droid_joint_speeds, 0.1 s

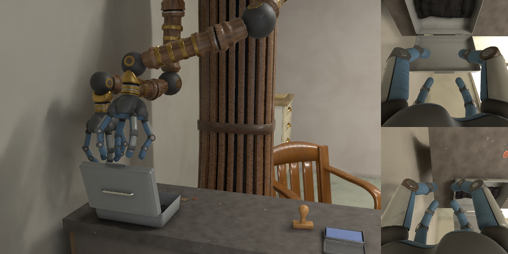R joints -50 0 63 102 0 -101 -59, 529 -342 159, 0 0 -100, 70 72 0, 54, tips 0 -37 179, 37 0 179, 0 37 179, -37 0 179. L joints 1 63 -100 73 46 -71 40, 697 -170 245, 34 1 -94, -67 70 -24, 99, tips 0 59 179, 59 0 179, 0 -59 179, -60 0 179. Torso joints 686. Camera 1720 426 577, -92 -33 -21, -34 94 -1

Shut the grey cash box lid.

[0.00, 0.00, 0.00, 0.00, 0.00, 0.00, 0.00, 0.72, 0.000, 0.000, 0.000, 0.000, 0.000, 0.000, 0.000, 0.000, 0.000, 0.000, 0.000, 0.000, -0.16, -0.03, 0.13, -0.53, 0.10, 0.23, -0.34, 0.49, 0.000, 0.000, 0.000, 0.000, 0.000, 0.000, 0.000, 0.000, 0.000, 0.000, 0.000, 0.000, 0.000]
